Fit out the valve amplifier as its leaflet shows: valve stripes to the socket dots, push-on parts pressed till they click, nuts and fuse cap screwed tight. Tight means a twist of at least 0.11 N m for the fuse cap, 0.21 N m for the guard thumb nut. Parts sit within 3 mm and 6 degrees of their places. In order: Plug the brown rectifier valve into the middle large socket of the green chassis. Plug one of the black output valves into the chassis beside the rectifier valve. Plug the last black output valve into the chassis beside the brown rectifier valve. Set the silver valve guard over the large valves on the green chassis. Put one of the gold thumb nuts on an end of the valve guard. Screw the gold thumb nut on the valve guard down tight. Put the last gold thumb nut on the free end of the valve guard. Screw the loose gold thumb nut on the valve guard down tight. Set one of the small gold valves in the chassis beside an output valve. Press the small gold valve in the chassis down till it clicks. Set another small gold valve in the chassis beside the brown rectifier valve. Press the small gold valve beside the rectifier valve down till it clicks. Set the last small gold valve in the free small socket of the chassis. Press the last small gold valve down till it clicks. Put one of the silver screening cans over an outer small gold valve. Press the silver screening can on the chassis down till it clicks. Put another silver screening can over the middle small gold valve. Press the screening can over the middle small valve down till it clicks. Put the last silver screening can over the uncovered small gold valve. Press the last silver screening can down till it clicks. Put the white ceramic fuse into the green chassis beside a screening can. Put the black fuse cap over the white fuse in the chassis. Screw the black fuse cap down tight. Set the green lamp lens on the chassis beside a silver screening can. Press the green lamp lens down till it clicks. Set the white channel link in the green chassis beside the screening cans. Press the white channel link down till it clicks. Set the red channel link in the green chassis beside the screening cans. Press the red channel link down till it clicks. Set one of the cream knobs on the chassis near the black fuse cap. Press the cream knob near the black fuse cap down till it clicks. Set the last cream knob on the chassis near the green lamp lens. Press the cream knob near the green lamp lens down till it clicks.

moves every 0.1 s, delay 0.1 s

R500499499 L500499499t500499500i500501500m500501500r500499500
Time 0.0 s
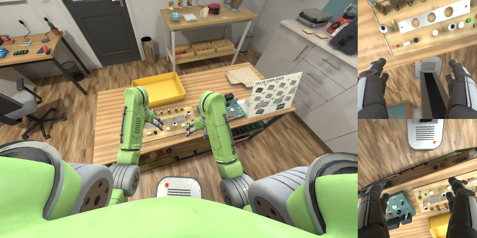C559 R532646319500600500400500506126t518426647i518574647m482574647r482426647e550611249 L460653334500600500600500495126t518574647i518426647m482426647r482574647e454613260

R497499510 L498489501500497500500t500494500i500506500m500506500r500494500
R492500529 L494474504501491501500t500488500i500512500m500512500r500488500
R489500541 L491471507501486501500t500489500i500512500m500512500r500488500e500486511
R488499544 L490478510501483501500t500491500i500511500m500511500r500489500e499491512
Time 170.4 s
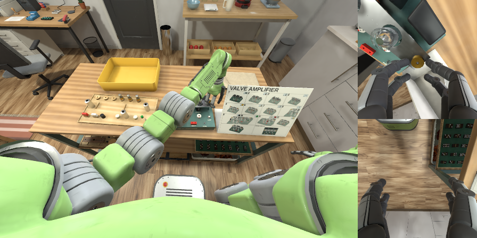C559 R651650272500600500502500600126t518426647i518574647m482574647r482426647e581613252 L555639364512598487571500571032t518524646i518476647m482477647r482524647e500581311

L499499500501482501500
L499499501501482500500
L499499501500482500500
L499499501500481501500
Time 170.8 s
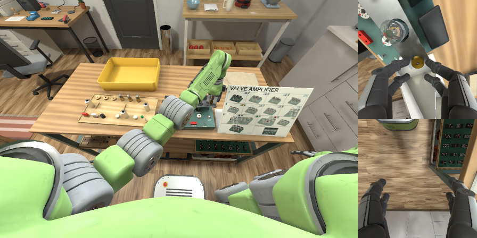C559 R651650272500600500502500600126t518426647i518574647m482574647r482426647e581613252 L555639365514599492550500587032t518524646i518476647m482476647r482524647e499585310

L500499501501481500500
L500500501501482500500
L499499501500482500500
L499499501500482499500
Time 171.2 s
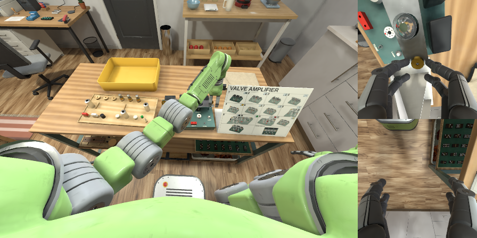C559 R651650272500600500502500600126t518426647i518574647m482574647r482426647e581613252 L556639366515599497523500597032t518524646i518476647m482476647r482524647e499588308

L499500500500482499500
L499499501500482499500
L500498501500482499500
L500500500500483499500
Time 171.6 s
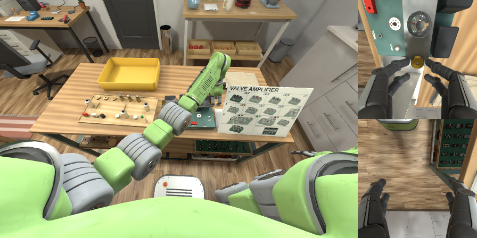C559 R652650272500600500502500600126t518426647i518574647m482574647r482426647e581613252 L556639367517599501496500600032t518524646i518476647m482476647r482524647e498591307

L500500500500489499500
L499499499
hold
hold
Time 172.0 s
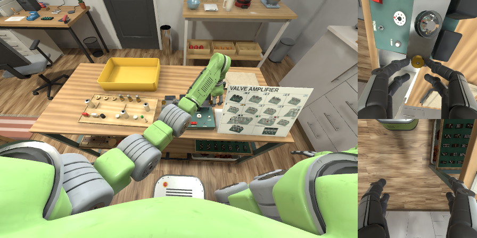C559 R651650272500600500502500600126t518426647i518574647m482574647r482426647e581613252 L556639368517598503482500598032t518524646i518476647m482476647r482524647e498593307

L499499500t500498500i500503500m500503500r500497500
L499499500500501501500t500492500i500509500m500505500r500495500
Lt500490500i500505500r500495500
Lt500495500i500501500m500505500r500495500
Lt500501500m500505500r500495500
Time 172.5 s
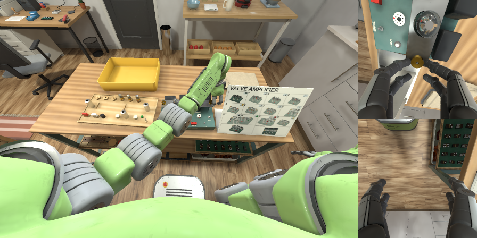C559 R651650272500600500502500600126t518426647i518574647m482574647r482426647e581613252 L556639368516599503483500599025t518519647i518479647m482480647r482520647e498592307

L499500498500501500500m500505500r500495500
L499500497500508500500t500491497i500512496m500508497r500491497
L499499497500515500500t500478491i500529488m500524488r500476488
L499499497500518499500t500468484i500541476m500535477r500465477
